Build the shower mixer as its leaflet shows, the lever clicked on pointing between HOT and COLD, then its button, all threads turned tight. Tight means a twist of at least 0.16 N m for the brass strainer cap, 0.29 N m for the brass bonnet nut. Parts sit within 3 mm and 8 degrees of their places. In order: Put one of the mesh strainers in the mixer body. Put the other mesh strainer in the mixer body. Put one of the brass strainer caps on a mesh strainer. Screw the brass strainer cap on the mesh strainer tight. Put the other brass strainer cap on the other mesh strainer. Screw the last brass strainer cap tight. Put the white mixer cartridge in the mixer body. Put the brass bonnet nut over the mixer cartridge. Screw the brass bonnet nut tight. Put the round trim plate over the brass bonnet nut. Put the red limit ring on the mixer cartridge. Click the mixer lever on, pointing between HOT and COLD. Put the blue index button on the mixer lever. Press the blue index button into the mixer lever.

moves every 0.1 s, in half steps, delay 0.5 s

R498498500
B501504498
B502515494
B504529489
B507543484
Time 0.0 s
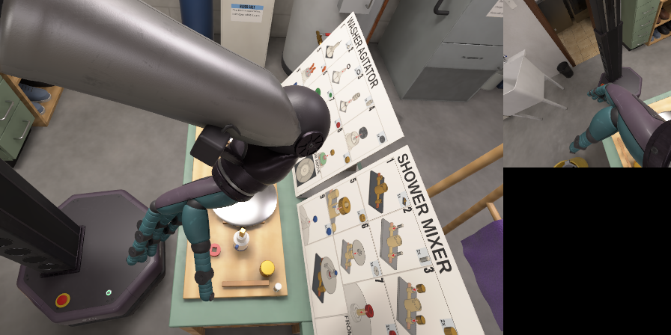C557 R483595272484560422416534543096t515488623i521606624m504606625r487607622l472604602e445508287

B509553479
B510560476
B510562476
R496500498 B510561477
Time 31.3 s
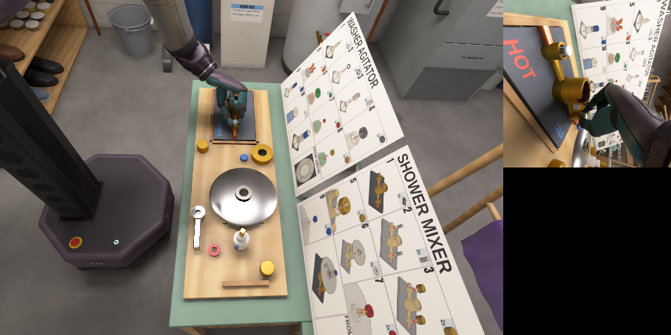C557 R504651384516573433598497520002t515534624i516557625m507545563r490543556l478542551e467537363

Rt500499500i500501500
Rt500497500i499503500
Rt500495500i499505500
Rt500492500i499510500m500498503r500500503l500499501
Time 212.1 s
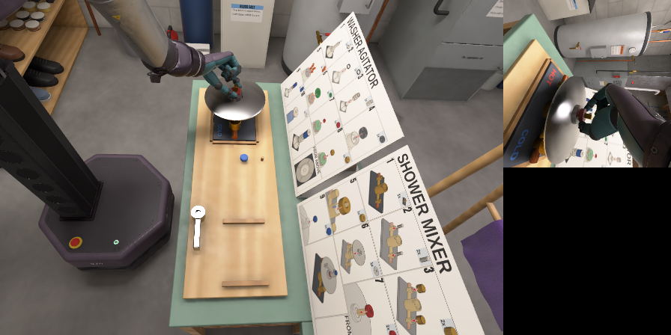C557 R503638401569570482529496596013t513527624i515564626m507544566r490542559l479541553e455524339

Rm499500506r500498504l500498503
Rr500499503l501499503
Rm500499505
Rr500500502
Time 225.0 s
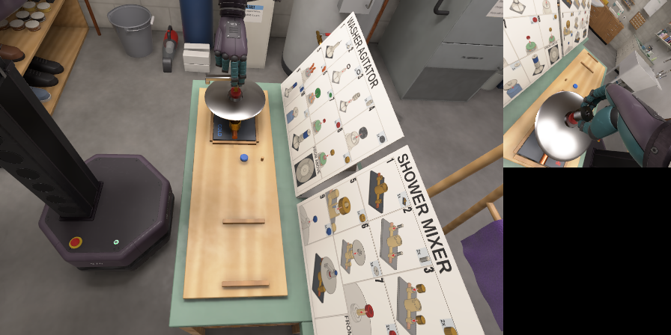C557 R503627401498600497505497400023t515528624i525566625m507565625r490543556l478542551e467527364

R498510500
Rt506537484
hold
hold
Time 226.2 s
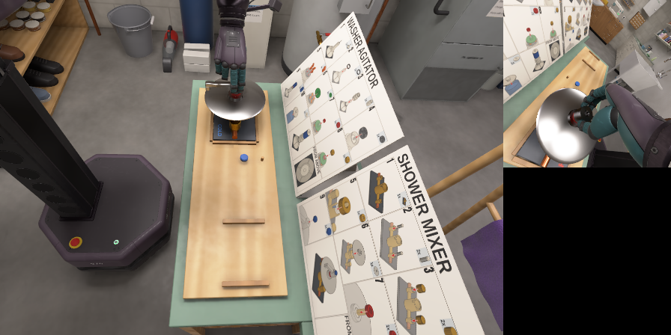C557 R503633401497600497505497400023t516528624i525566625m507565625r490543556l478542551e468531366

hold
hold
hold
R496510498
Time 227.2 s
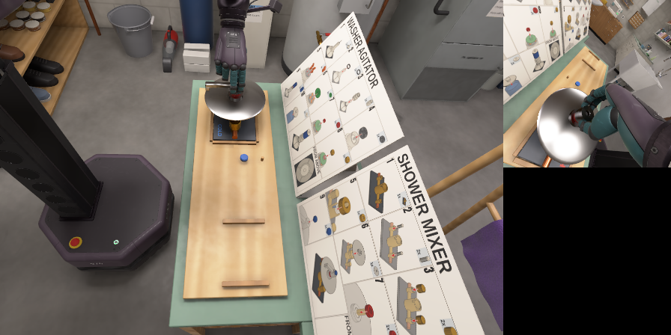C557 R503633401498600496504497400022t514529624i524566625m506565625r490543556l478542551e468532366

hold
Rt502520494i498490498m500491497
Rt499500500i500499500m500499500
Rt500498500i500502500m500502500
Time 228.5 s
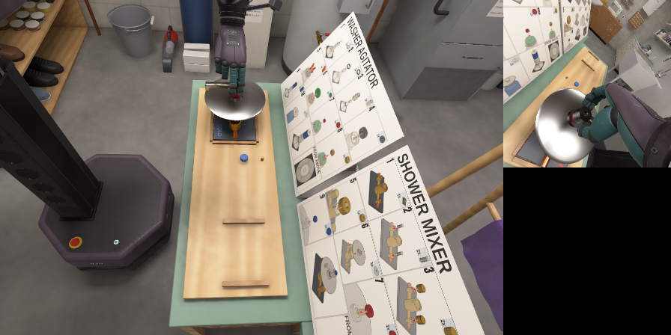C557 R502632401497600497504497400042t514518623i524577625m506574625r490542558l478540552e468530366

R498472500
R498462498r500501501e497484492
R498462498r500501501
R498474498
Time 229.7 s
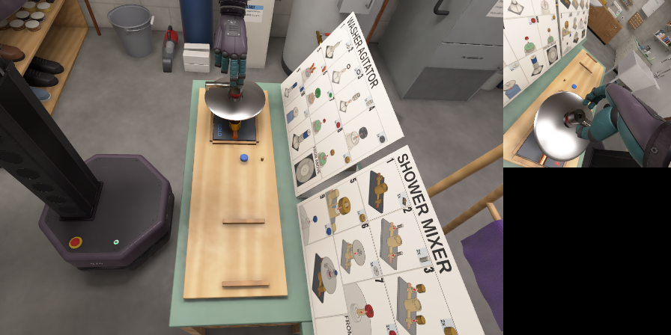C557 R502626401497600497504497400044t515517624i524576625m506576626r490540566l479539560e468527364

Rt500477498i494520497m501480457
Ri495511497m501491474
Rm500499489
Rm500500496
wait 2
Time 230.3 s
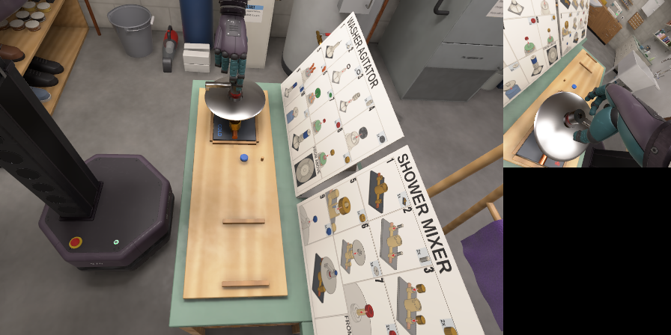C557 R503626401497600497504497400057t515502625i520595626m505552604r490540566l479539560e467527364

R499490492500490502500t500507502i500494502
R499482486499478506500t500516502i500482502
R501480474497456512500t500515501
R500488466496436517500t500511500i500489500
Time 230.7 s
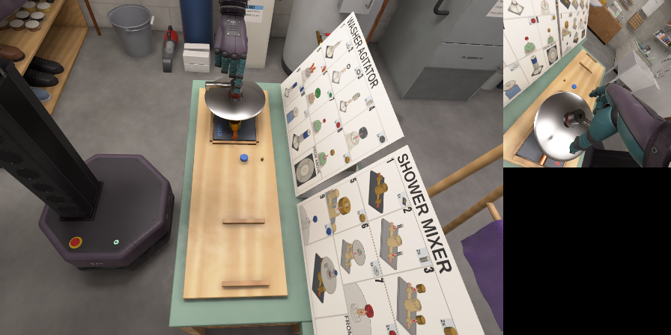C557 R503626401497600497504497400072t515488623i515606624m506544576r490540566l479539560e468527364

R502498458494420521500t500508499i500490499
R501506454492412523500t500511500i500489500e480466462
R501512454488408521500t500512500i500488500e480468464
R499516454486406520500t500511500i500489500e480470466
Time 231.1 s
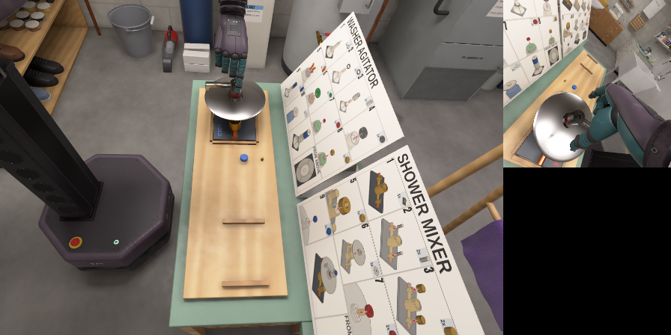C557 R503625400497600496508497400062t515495625i515598626m506544575r490540566l479539560e467526363

R499518456484406518500t500509500i500495500e481468472
R498520458482406516500t500498500e481470474
R498522460479406514500t501508499i501489498m500500498r500500499l500500499e484472480
R496524460477406510500t500504500i500498500m500500499r499500500l500501500e484474480
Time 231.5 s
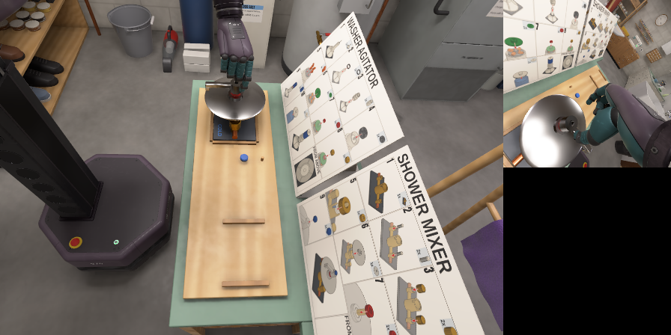C557 R503624394489599491544497410038t515509624i515581625m506544575r490540566l479539560e465520359

R494526462477406508500t501514497i501488497m500500499r500500499l500500499e486482483
R494526462474408505500t499500500i499504501m500500501r500500501l500500501e486484479
R492528463476408502500e483490474
R492528461476408498500e480498466
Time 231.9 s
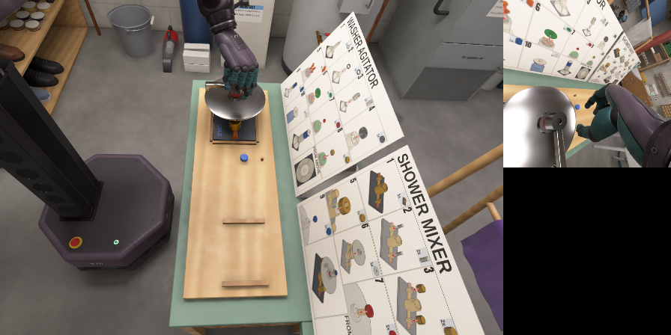C557 R503627387487596477582497442023t515520625i516572625m506543575r490540566l479539560e462515354

R494530460476406496500e475506454
R492530459477406492500e468516441
R492532459479406490500e461526432
R492534459480406486500e449534417
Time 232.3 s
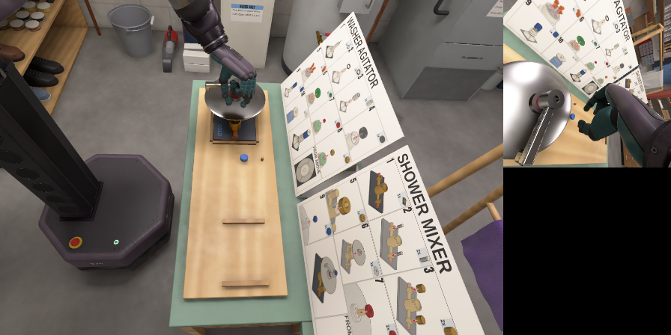C557 R504630380497592460599498489010t516528623i516563624m506543573r490540565l479539559e460511351

R494538458482406484500e440546410
R494538458484406482500e425554399
R494540458486412481500
R496540458488418479500e438556428
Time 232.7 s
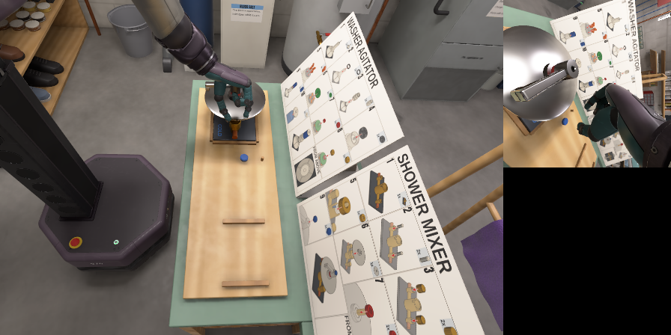C557 R504635374520586453593499537018t515524624i515570626m506543574r490540566l478539560e456511346

R500542458490422479500e466550459
R502544460492422479500e499544494
R503546468494426483500e520544514
R502546478497438488500
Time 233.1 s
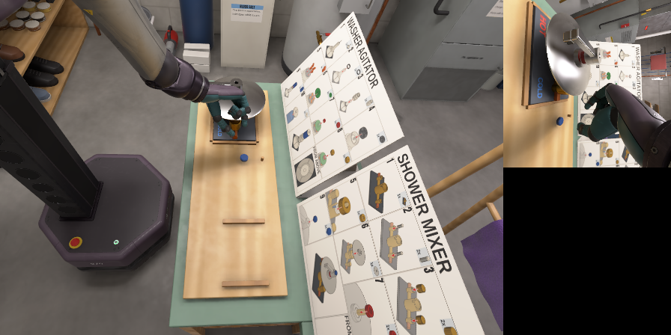C557 R505640368549578462563499577018t515523624i515570626m506543574r490540566l478539560e449517333

R501538488499456492500
hold
R498512498
hold
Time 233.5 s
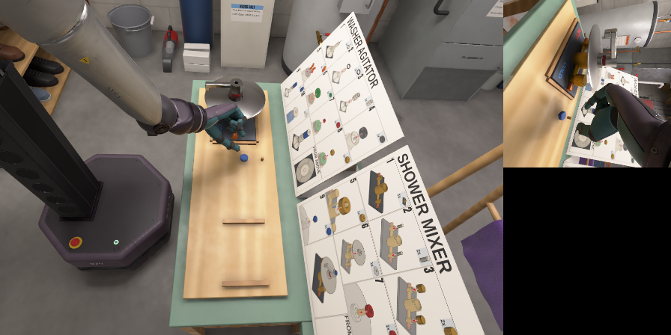C557 R506645363570570482526499597018t515523624i515570626m506543574r490540566l478539560e442525325

hold
hold
hold
hold
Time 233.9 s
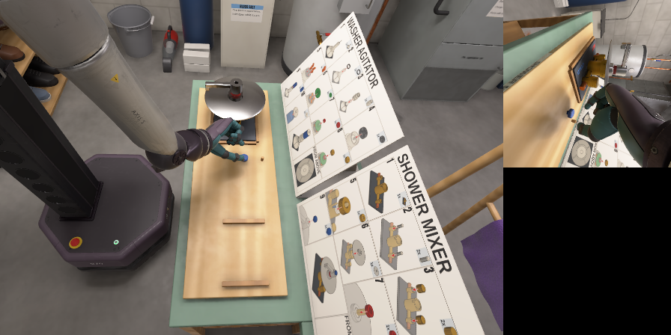C557 R507652360576565501498500600018t515523624i515570626m506543574r490540566l478539560e445531328

hold
R498498502
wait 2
R504510504
R508522503
R511532505
R510532503
R508530501
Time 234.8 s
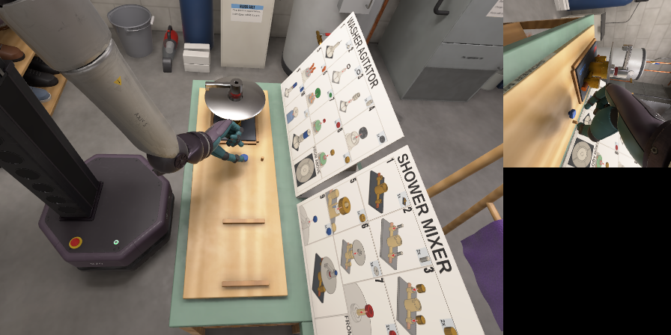C557 R507652360576565503497500600018t515523624i515570626m506543574r490540566l478539560e446532328

R506526501
hold
hold
R500502500
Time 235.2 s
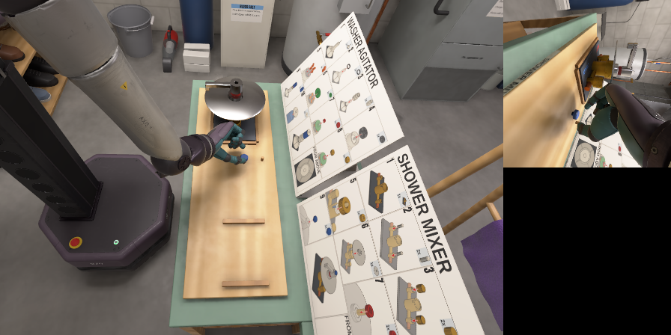C557 R508656361576565503497500600018t515523624i515570626m506543574r490540566l478539560e447535329

hold
hold
hold
Rt500505500i500494500
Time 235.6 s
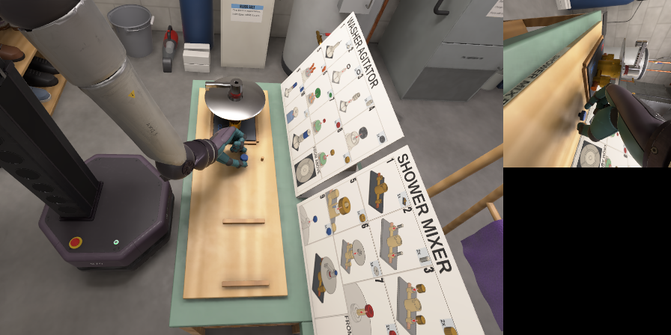C557 R509660361576565503497500600018t515523624i515570626m506543574r490540566l478539560e448539330

hold
Rt500505500i500494500
Rt500504500i500494500
Rt500504500i500494500
Rt500501500i500497499
Rt501505498i501493497m500500499r500500499l500500499
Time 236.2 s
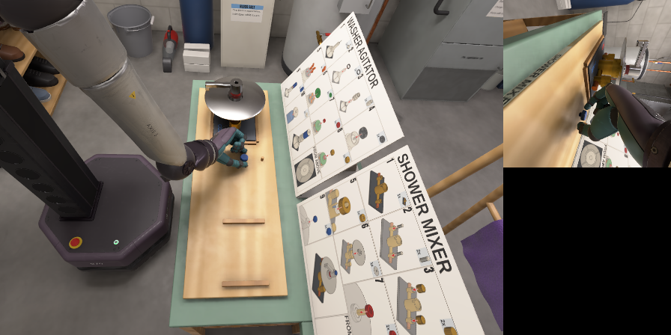C557 R510660361576565503497500600015t515526624i515567626m506543574r490540566l478539560e448540330

Rt501510497i502489496m500500497r500500497l501500497
Rt501514496i502488496
Rm500500497r500500497l501501497
Rm500500497r500500497l501500497
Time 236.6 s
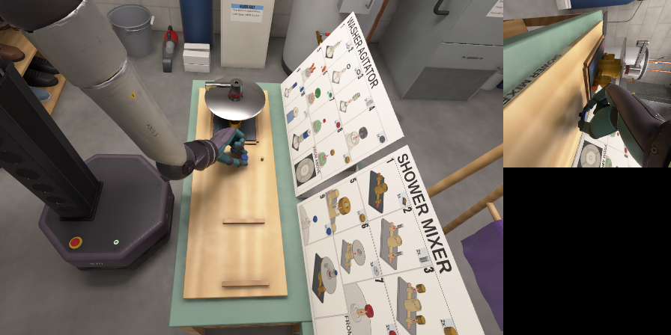C557 R510660361576565503497500600009t515529625i515562626m506543574r490540566l478539560e448540330

Rm500500497r500500497l501500498
Rm500500497r500500497l500500498
hold
Rm500500497r500501497l500500498
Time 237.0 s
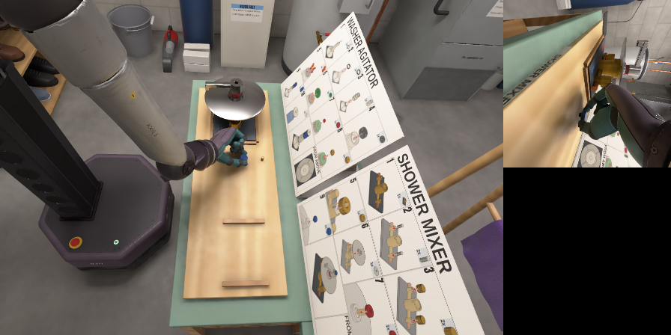C557 R510660361576565502497500600008t515529624i516561625m506544572r490540564l479539557e448540330

hold
Rm500500497r500501498l500501498
R498488502
R498470502m500501498r499501498
R497442510
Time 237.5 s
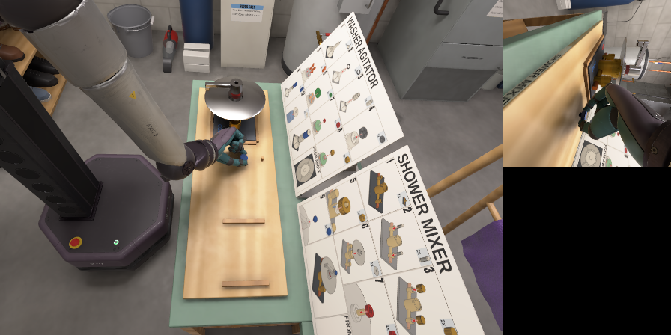C557 R510660361576565503497500600008t515529624i516561625m506544566r490540559l479540553e448540330

R496414522500504500500t502513497m500501499r500501499l500501499e489418489
R492396543500508500500e482406486
R488388562500512500500
R482392580500514500500
R480400597500514500500
R479410611500514500500
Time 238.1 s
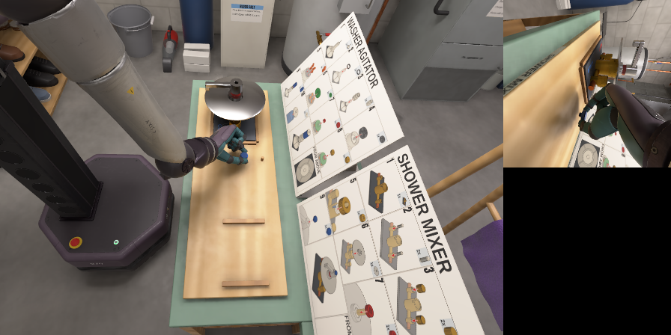C557 R510656361576565502497500600009t515529624i516561625m506545564r490542556l478541552e448536330

R478418619500514500500
R477432623500514500500
R475448623500514500500
R477468607500514500500
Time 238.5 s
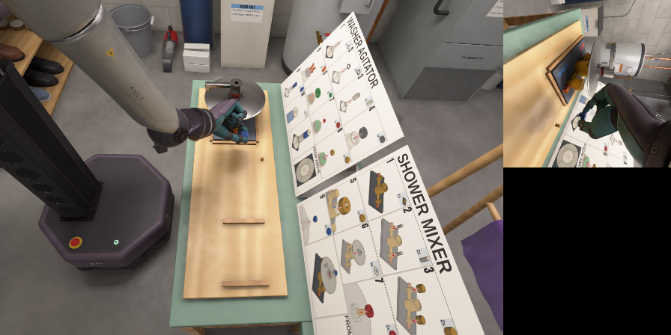C557 R508641368576565498502500600009t515530624i516561625m507545563r490542556l478541551e445522328

R480490582500512500500
R487502554
R491504529
hold
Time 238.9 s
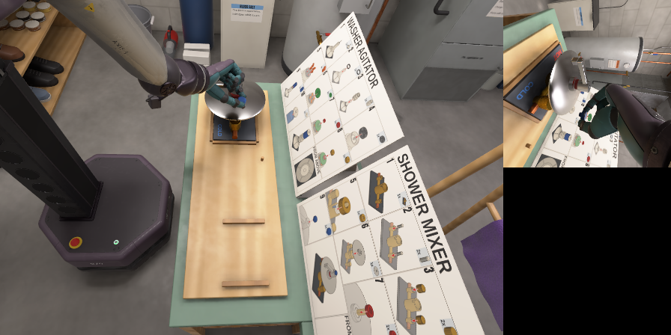C557 R506628385576565492510500599009t515530624i516561625m507545563r490542556l478541551e444512330

R496500504
hold
hold
hold
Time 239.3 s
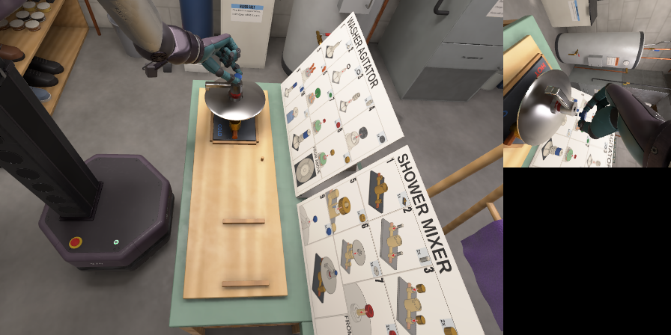C557 R503624400575565488517500599009t515530624i516561625m507545563r490542556l478541551e451510339

R498502498
R500504498498500498500
R500506498
R500508498498500496500
R498510498
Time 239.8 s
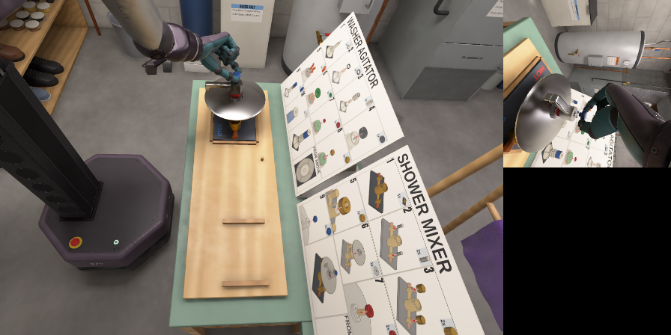C557 R502625401575565487517500599009t515530624i516561625m507545563r490542556l478541551e453511340

R498512498
R498514498
R498514500
hold
hold
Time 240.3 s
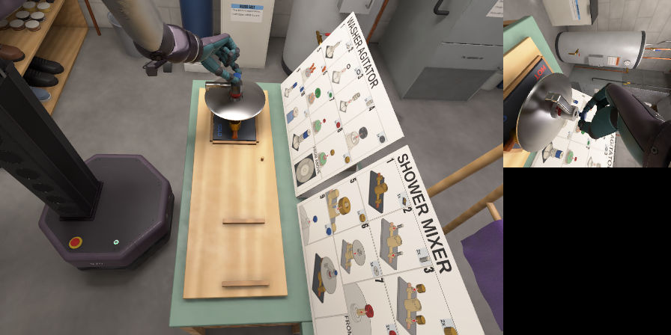C557 R503626401576564487517500599009t515530624i516561625m507545563r490542556l478541551e453512340

R498502500
hold
hold
hold
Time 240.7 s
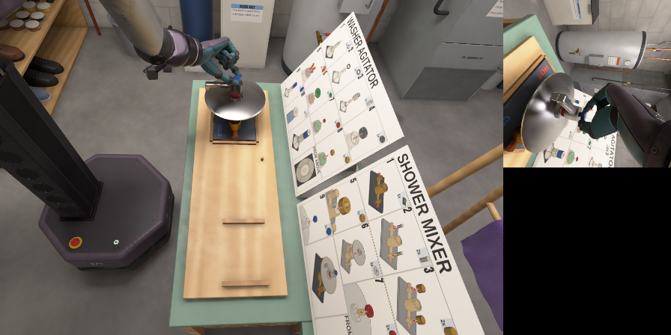C557 R503628401576563486517501599009t515530624i516561625m507545563r490542556l478541551e454514340

hold
Rt500510497i501492498r500501500
Rt500503499i500497499
Rt500499500i500501500r500499500
Rt501497500i500503500r500499500
Rt501495500i500505500
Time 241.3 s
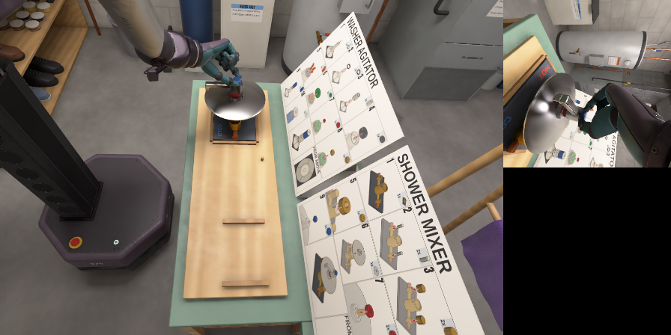C557 R503629401576563486517501599009t515530624i516561625m507545563r490542556l478541551e454515341

Rt500493500i500508500m500498503r500499504l500500503
Rt500495500i500506500m500499503l500499503
Rt500499500m500498508r500499507l501498506
Rt500501500m500499507l500499503
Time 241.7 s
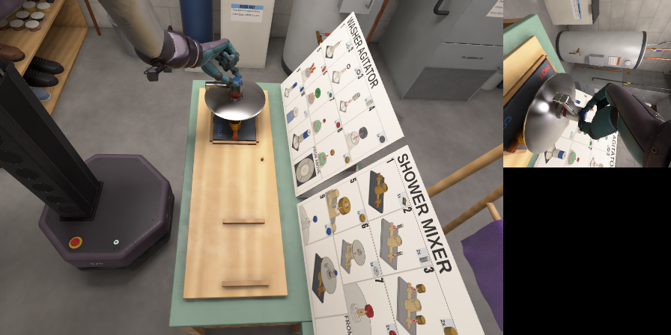C557 R503629401576563486517501599010t515529624i515562625m507545563r490543556l478541551e454515341

Rm500500506r499500504l500500503
R498496500m500500502l500500502
R498482498m500501502r500500502e491488493
R497470492
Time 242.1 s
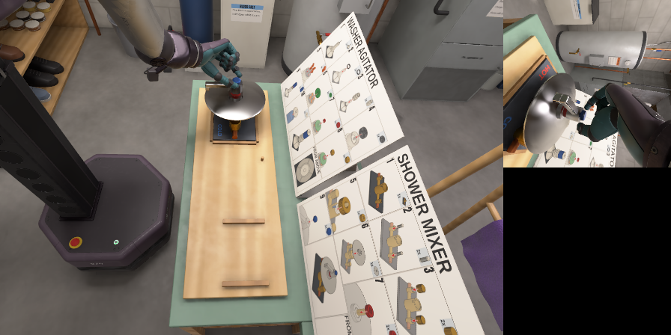C557 R503629401576563486517501599020t515522624i515570625m507544565r491541559l478541553e454515341

R492470477l500500501
R488480461
R488498463
R491512471l501499501
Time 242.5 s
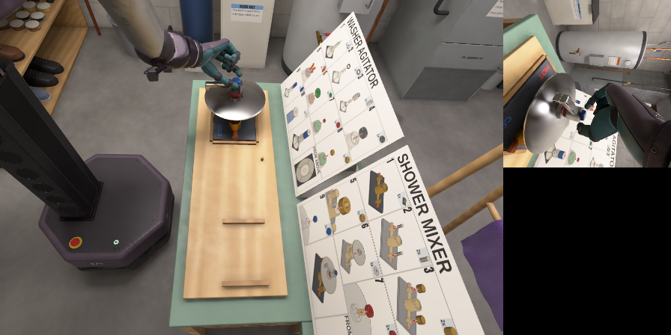C557 R503629401576563486517501599019t515523624i515571625m507543573r490540565l478540557e454515341

R495518486
R497520494
R498518498
R496520498
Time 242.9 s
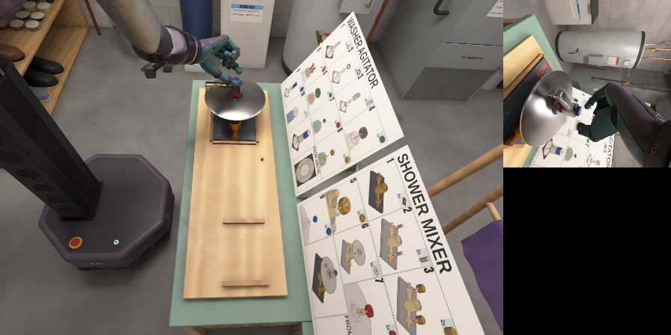C557 R502625398576563486517501599019t515523624i515571625m507544574r490540566l478540559e451511338

hold
hold
hold
R498498500t500493500i502506501
